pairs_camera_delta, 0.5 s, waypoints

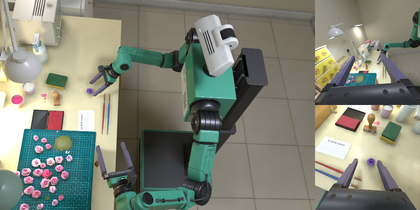R -314 -83 1759, -70 50 51, -30 -86 42, 60. L -163 149 1246, -33 -82 47, 88 -9 46, 80. Camera 1589, 14 -47 -87

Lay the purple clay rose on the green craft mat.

R: position x=-16 y=+4 z=+19 rotation rx=-0.1 ry=-0.2 rz=+0.5 | L: position x=+1 y=+0 z=+0 rotation rx=+0.0 ry=-0.1 rz=+0.0
